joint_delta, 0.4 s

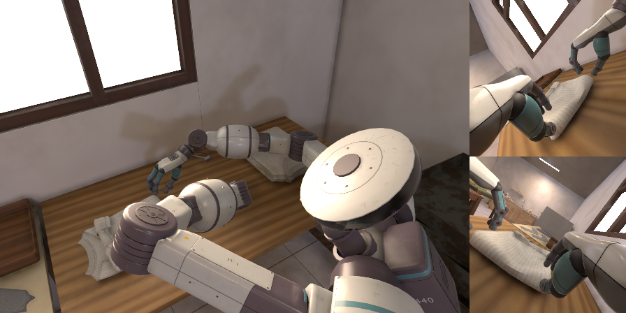R joints 98 59 -58 87 124 -45 -55, 856 -275 79, 26 42 -87, 45 74 50, 30, tips 21 33 153, 30 83 155, 6 83 155. L joints 145 3 -114 115 49 -103 129, 690 -140 80, 43 15 -89, -85 -26 -45, 30, tips 21 -32 153, 30 -83 155, 6 -83 154. Torso joints 280. Base. Camera 208 575 962, 29 -76 -58, -94 -33 -3

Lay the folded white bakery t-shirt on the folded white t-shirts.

R477492505497502524487500t500500500i500500499m500501500 L471461488447528433551501t500500499i500500499m500501500 T502 B500500500
